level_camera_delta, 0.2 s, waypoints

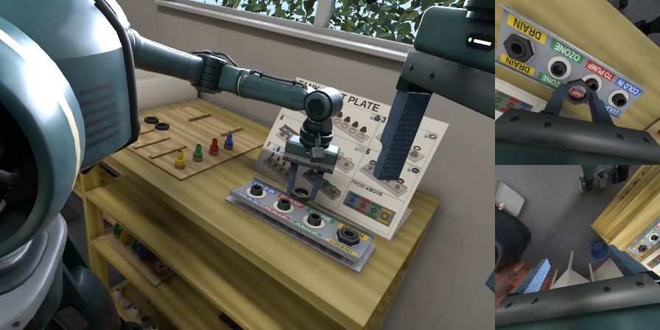R 148 116 193, 0 100 0, -21 0 98, 110. L 180 397 665, 0 100 0, -93 0 36, 43. Base. Camera 1341, 6 46 88, 99 -13 0

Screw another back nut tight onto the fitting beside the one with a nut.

R500500500 L528510469500500499492 B500500500
